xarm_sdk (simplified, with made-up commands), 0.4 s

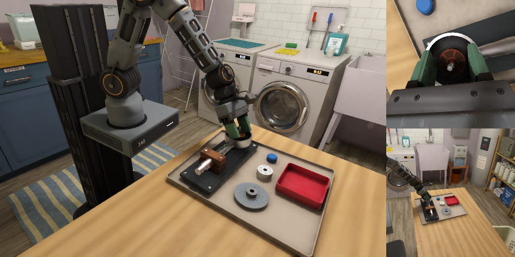R 505 85 82, 54 -14 -83, -25 -97 0, 52. Base. Camera 709 -529 468, -46 73 -52, 84 54 2
arm.set_servo_cartesian([505.2, 85.0, 82.0, -180.0, -33.7, -14.7])
arm.set_gripper_position(467)
base.move(0.0, 0.0, 0.0)

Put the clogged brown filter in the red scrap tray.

arm.set_servo_cartesian([505.3, 84.0, 81.9, -179.4, -33.7, -15.0])
arm.set_gripper_position(340)
